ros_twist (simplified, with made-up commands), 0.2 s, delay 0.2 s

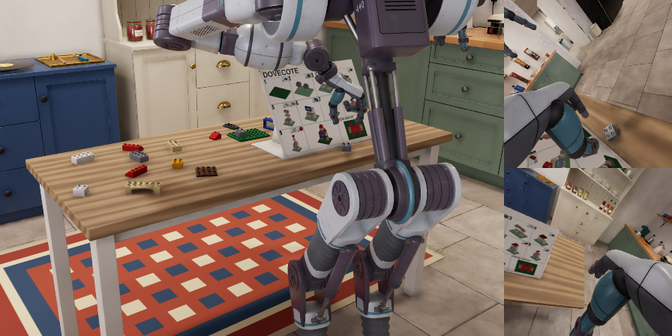R 406 -490 352, 0 0 -100, 100 0 0, 119, tips 21 -14 152, 30 130 154, 6 130 155. L 447 -157 108, 22 -8 -97, 22 97 -3, 32, tips 21 -22 153, 21 -94 154, 9 -54 93. Base. Camera -1159 608 594, 90 -25 -35, -26 -97 0

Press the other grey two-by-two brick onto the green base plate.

right_twist: {linear: {x: 0.000, y: 0.000, z: 0.000}, angular: {x: 0.00, y: 0.00, z: 0.00}}
right_gripper: {position: 0.119}
right_thumb: {thumb_x: 0.000, thumb_y: 0.000, thumb_z: 0.000}
right_index: {index_x: 0.000, index_y: 0.000, index_z: 0.000}
right_middle: {middle_x: 0.000, middle_y: 0.000, middle_z: 0.000}
left_twist: {linear: {x: 0.000, y: 0.001, z: -0.052}, angular: {x: 0.00, y: 0.00, z: -0.01}}
left_gripper: {position: 0.032}
left_thumb: {thumb_x: 0.000, thumb_y: 0.000, thumb_z: 0.000}
left_index: {index_x: 0.000, index_y: 0.000, index_z: 0.000}
left_middle: {middle_x: 0.000, middle_y: 0.000, middle_z: 0.000}
cmd_vel: {linear: {x: 0.000, y: 0.000}, angular: {z: 0.00}}
